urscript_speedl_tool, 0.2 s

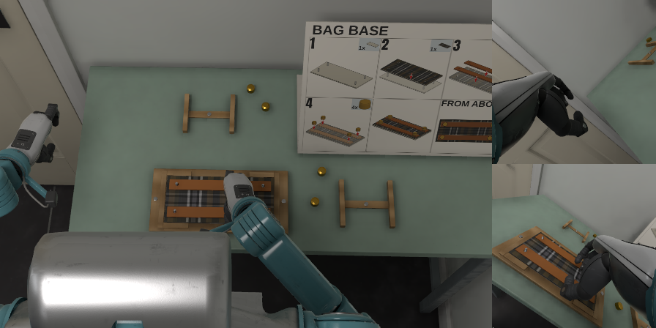R -44 1254 441, -20 98 1, -2 -2 100, 19, tips 17 23 107, 17 71 107, 6 43 74. L -382 1192 567, 8 91 41, -18 42 -89, 19, tips 17 -23 106, 17 -70 108, 6 -43 74. Base. Camera 1310, -1 92 39, 100 1 0

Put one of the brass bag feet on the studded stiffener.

speedl(in_tool([-0.162, 0.026, -0.109, -0.45, -0.11, -0.20]), a=5) # right
rq_move(205) # right
set_thumb([0.000, 0.000, 0.000]) # right
set_index([0.000, 0.000, 0.000]) # right
set_middle([0.000, 0.000, 0.000]) # right
speedl(in_tool([0.000, 0.000, 0.000, 0.00, 0.00, 0.00]), a=5) # left
rq_move(205) # left
set_thumb([0.000, 0.000, 0.000]) # left
set_index([0.000, 0.000, 0.000]) # left
set_middle([0.000, 0.000, 0.000]) # left
set_base([0.000, 0.000, 0.00])
